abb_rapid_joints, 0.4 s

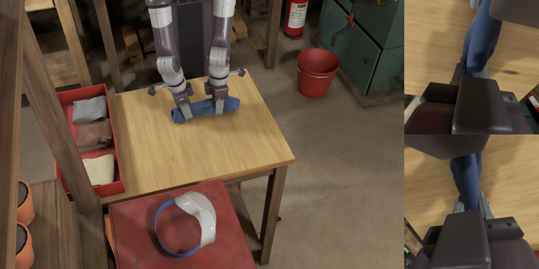R joints 1 56 42 57 29 26 -117, 502 -147 819, 4 21 -98, 100 0 4, 31. L joints -26 75 11 61 2 30 -66, 509 -35 819, 3 -3 -100, -100 0 -3, 28. Torso joints 815. Base. Camera 1570 -323 1874, -66 14 -74, 24 97 -3
T_ROB_R: MoveAbsJ [0.5,56.3,41.8,56.9,29.0,25.5,-117.0], vmax, fine, tool0;
T_ROB_R: g_MoveTo 30.5;
T_ROB_L: MoveAbsJ [-26.2,75.3,11.4,60.7,1.8,30.0,-65.6], vmax, fine, tool0;
T_ROB_L: g_MoveTo 28.2;
Set_torso [814.5];
Set_base [0.0,0.0,0.0];

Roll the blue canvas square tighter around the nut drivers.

T_ROB_R: MoveAbsJ [0.5,56.3,41.8,56.9,29.0,25.5,-117.1], vmax, fine, tool0;
T_ROB_R: g_MoveTo 30.0;
T_ROB_L: MoveAbsJ [-26.2,75.3,11.4,60.7,1.8,30.1,-65.5], vmax, fine, tool0;
T_ROB_L: g_MoveTo 25.2;
Set_base [0.0,0.1,0.0];
